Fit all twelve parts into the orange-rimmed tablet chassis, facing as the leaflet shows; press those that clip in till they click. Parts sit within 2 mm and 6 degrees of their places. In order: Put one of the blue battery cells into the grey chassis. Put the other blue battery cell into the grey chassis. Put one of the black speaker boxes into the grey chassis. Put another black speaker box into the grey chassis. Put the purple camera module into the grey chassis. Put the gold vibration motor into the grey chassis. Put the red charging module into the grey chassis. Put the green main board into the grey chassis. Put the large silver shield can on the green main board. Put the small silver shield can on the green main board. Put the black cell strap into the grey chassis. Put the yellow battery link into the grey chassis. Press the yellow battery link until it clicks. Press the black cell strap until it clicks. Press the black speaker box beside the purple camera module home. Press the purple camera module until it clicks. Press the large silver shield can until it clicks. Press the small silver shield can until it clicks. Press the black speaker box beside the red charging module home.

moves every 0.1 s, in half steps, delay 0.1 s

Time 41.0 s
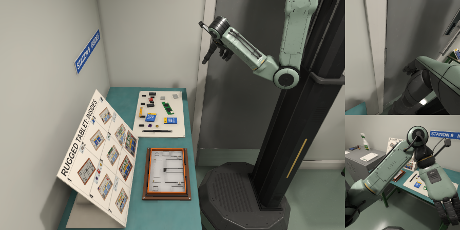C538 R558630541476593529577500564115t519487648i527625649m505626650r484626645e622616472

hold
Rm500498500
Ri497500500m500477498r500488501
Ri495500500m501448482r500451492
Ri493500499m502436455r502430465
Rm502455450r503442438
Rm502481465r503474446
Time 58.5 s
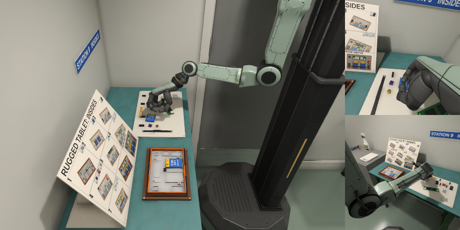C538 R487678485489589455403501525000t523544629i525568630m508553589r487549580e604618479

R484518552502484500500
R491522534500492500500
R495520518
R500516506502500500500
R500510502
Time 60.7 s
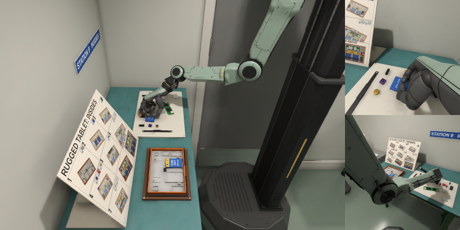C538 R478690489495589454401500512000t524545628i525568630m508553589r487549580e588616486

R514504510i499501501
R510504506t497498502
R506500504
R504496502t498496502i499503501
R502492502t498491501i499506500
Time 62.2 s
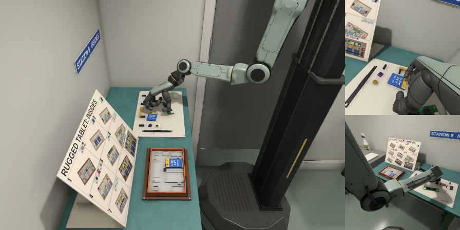C538 R486685495496593464401500513029t522523629i522589630m508553589r487549580e597617483

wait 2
R494502496500498500500
R486504492
R474512485500498500500
R467520481500496500500
R475522483
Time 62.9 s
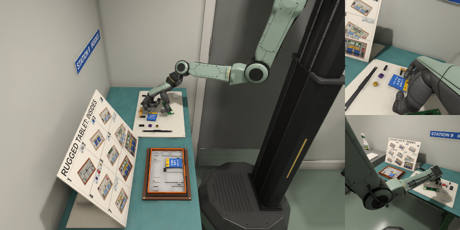C538 R483686493496593464401500511029t522523629i522589630m508553589r487549580e594617484

R488520494
R498514498
R500506500
hold
Ri500501500
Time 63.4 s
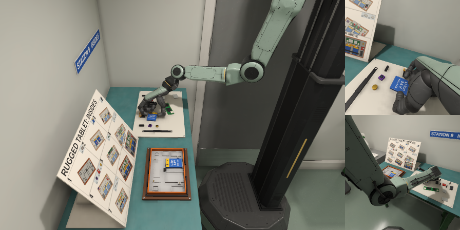C538 R480690491496593464400500510028t522523629i522589630m508553589r487549580e590616485

Rt500501500i500499501
Rt500504500i500496501
Ri500496501
Rt500505499i500495500
R500502498t500501500i500499500
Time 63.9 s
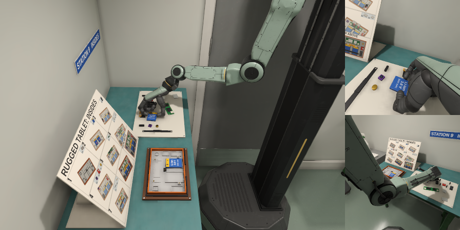C538 R480690491496593464401500510024t522526629i522585631m508553589r487549580e590616485

Rt500503499i501496499m500500499r500500499
Rt500508497i501492497m500500496r500500496
Rt501511497i502489496
Rm500500496r500500496
Rm500500496r500500497
Rm500500496r500500497
Rm500500496r500500497
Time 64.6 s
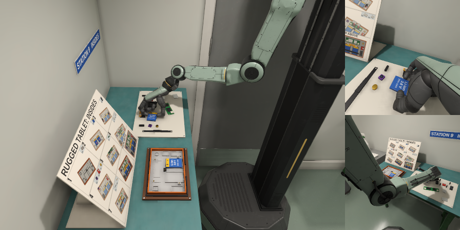C538 R480690491496593464401500510024t522526629i523585631m508553584r487549575e590616485

Rm500500496r500501497
hold
Rm500500497r500501497
hold
R500496500m500501498r500501497
